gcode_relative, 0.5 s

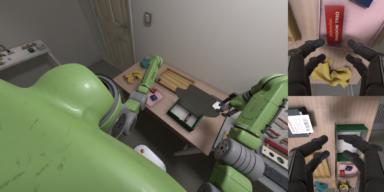R 592 -135 238, 1 14 -99, -100 5 -1, 29, tips 18 -23 147, 18 22 146, -18 22 146, -18 -22 146. L 566 407 93, -1 17 -99, -100 -1 1, 45, tips 18 30 147, 18 -31 147, -18 -30 147, -18 30 147. Base. Camera 88 48 763, 42 37 -83, 66 -75 0

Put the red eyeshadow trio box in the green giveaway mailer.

T1 G91 G1 X0.5 Y-0.1 Z0.3 A0.0 B0.0 C0.0 S29.9
T2 G91 G1 X1.0 Y0.4 Z-38.1 A-3.3 B-0.2 C0.6 S56.4
T2 M100 (thumb) 0.0 5.4 0.0
T2 M100 (index) 0.0 -5.9 0.1
T2 M100 (middle) 0.0 -5.4 0.1
T2 M100 (ring) 0.0 5.4 0.1
